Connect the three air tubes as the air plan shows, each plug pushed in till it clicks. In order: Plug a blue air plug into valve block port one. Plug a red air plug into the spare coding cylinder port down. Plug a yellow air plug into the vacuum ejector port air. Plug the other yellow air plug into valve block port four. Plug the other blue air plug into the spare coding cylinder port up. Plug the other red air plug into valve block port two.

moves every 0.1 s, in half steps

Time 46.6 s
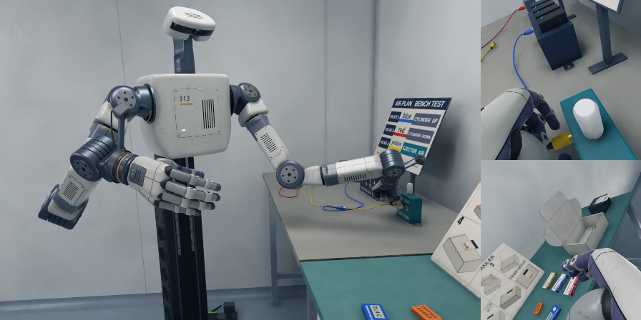C510 R481542407590531531532503405096t515488623i521606624m504606625r487607622l472604602e380569467 L633605543529596502504501400018t517476606i517431608m507456570r490460561l478461555e541572540

L498492500
L496482499500498498500l500499503
L488472509505492495500r500500502l500500502
L479466528509486490500r500500501
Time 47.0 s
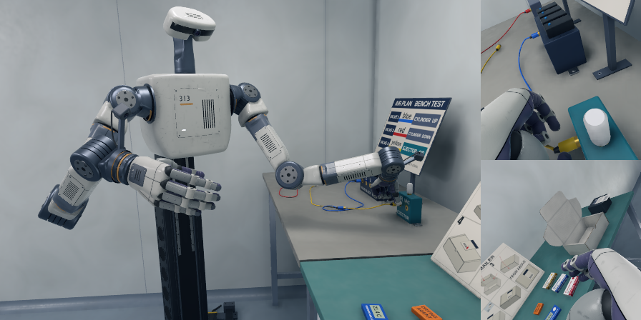C510 R481542407590531531532503405096t515488623i521606624m504606625r487607622l472604602e380569467 L632601545531595505508503400016t517475607i517432608m507456574r490460566l479461559e541572540

L470468557512480484500
L462472581510476484500
L458478601510474484500
L458484607510474484500
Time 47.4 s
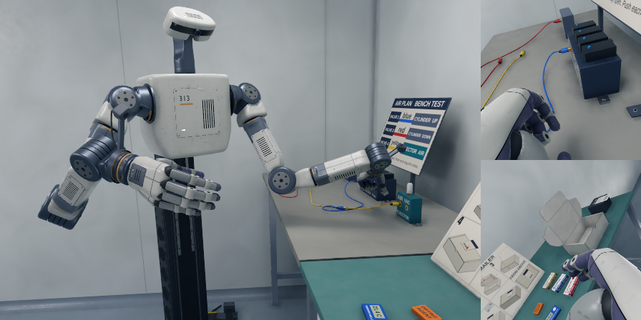C510 R481542407590531531532503405096t515488623i521606624m504606625r487607622l472604602e380569467 L626596559538591515522507403016t517474607i517432608m507456574r490460566l479461560e535577545

L457490611508474483500
L457494611508474485500e470528550
L457498611505472487500e474524549
L459500612503472486500e479520546
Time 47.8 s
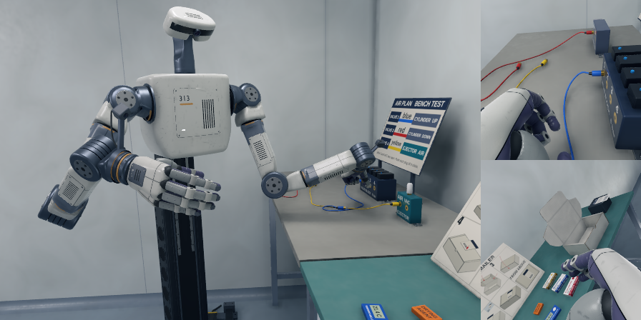C510 R481541407590531531532503405096t515488623i521606624m504606625r487607622l472604602e380569467 L616594584544585528542508410016t517474607i517432608m507456574r490460566l479461560e528583554

L461502612501470488500e480516541
L461504612501470488500e484512539
L462506610498470489500e491508537
L461506612498470491500e495508538
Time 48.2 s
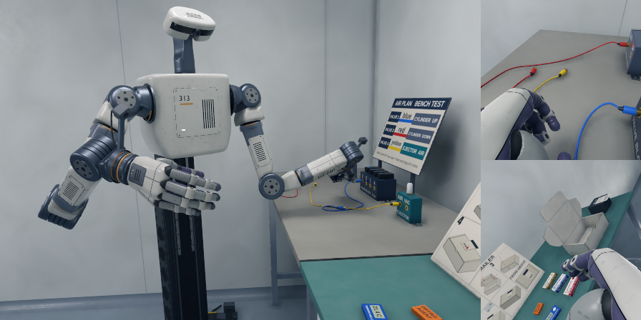C510 R481541407590531531532503405096t515488623i521606624m504606625r487607622l472604602e380569467 L608595607544582537560503420016t517474607i517432608m507456574r490460566l479461560e525586562

L463508614495470495500e503504538
L463510613493470496500e510502537
L464514611492470498500e514500536
L464516611492470500500e519498540
